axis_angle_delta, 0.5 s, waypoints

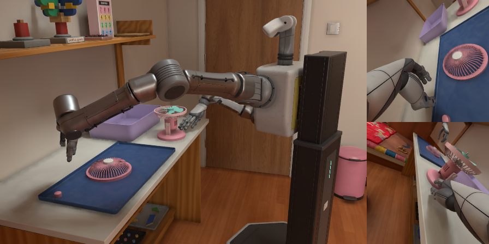R 574 -41 0, 2 5 -100, 10 99 6, 39, tips 30 105 101, 29 155 104, 5 165 110, -19 157 105. L 499 777 139, 12 14 -98, -84 54 -3, 43, tips 14 -21 134, 25 -80 135, 7 -80 135, -11 -43 71. Base. Camera -539 1296 594, 64 -70 -30, -74 -67 -3

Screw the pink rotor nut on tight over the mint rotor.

right position: -0.1 0.0 -0.6; rotation: -0.98 0.22 0.04 3.1; gripper: 2.4; thumb: 0.0 -0.1 0.1; middle: -0.1 -1.1 1.1; ring: 0.1 -0.1 0.0
left position: -1.1 7.7 -8.2; rotation: -0.32 0.16 0.94 30.6; thumb: 0.0 0.1 0.0; index: 0.0 -0.1 0.0; middle: 0.0 0.0 0.0; ring: 0.0 0.0 -0.1
base: 0.0 0.0 0.0
